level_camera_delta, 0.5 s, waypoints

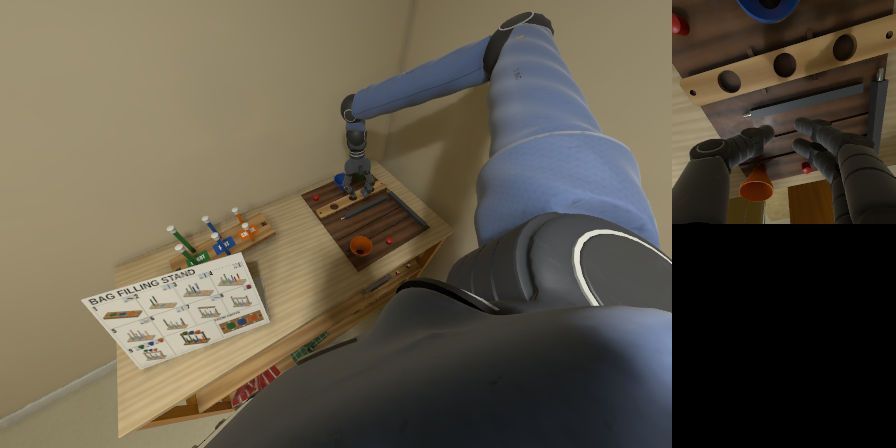R 100 725 719, 10 98 -17, 97 -6 24, 24, tips 0 -24 176, 15 22 178, -15 23 178. Base. Head -31 53. Camera 867, 0 80 60, 100 0 0

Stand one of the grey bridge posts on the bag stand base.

R684550581492463502501t500499500i500500500m500500500 B500500500
